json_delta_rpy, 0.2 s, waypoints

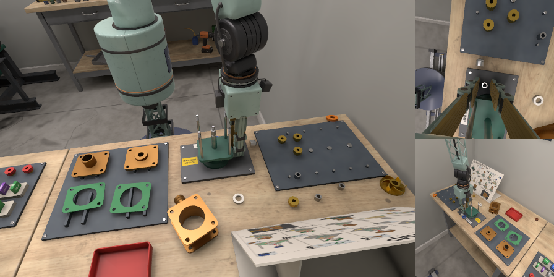R 349 -602 28, 0 0 -100, 0 -100 0, 31. Camera 234 -1087 563, 4 70 -71, 99 -12 -7

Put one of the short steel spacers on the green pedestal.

{"arm": {"position": {"x": 0.0, "y": -0.1, "z": 0.1}, "rotation": {"roll": -0.1, "pitch": 0.0, "yaw": 0.0}, "grip": 0.05}}
